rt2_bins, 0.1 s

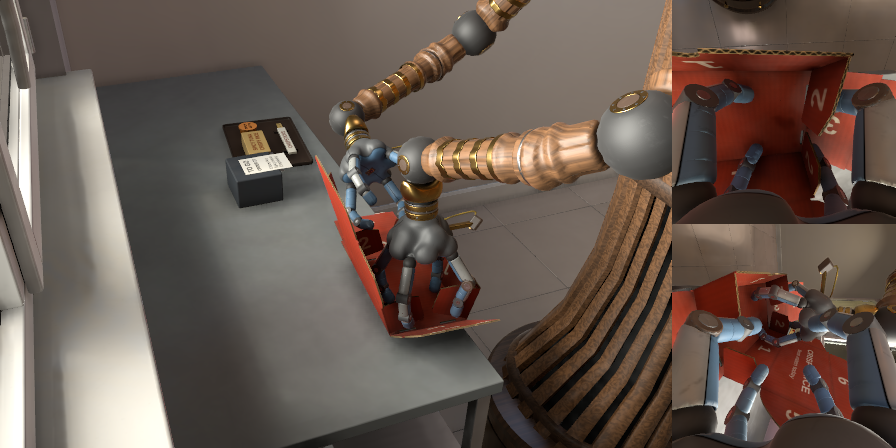R 593 -103 915, 4 96 -27, 73 16 67, 92, tips 0 -54 178, 57 0 179, 0 58 179, -51 3 177. L 598 83 819, 0 17 -98, -69 72 13, 111, tips 0 66 179, 67 0 179, -1 -65 179, -66 0 179. Base. Camera 1089 982 1675, -28 -78 -56, -94 33 0

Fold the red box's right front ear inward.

0 128 128 127 128 128 128 116 128 128 128 128 128 128 128 128 128 127 128 128 128 128 128 128 128 128 108 128 128 128 127 128 128 128 128 128 128 128 128 128 128 128
